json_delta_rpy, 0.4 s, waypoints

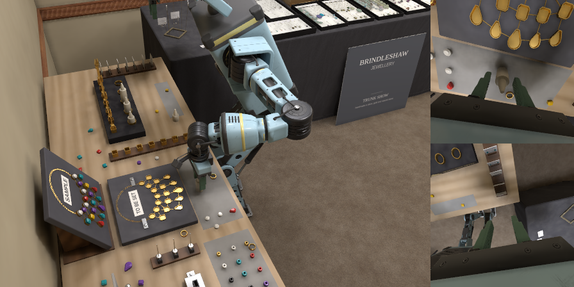R 351 -310 279, 1 1 -100, 15 -99 -1, 40. L 293 546 48, -1 0 -100, 16 -99 0, 48. Base. Camera 439 1396 1033, -17 -71 -68, -98 21 2

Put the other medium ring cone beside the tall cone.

{"right": {"position": {"x": 0.0, "y": -0.1, "z": -0.4}, "rotation": {"roll": -0.2, "pitch": -0.3, "yaw": 0.0}}, "left": {"position": {"x": -0.2, "y": -0.3, "z": -5.7}, "rotation": {"roll": -0.1, "pitch": 0.2, "yaw": 0.0}}, "base": {"forward": -0.1, "left": 0.2, "turn_left": 0.0}}
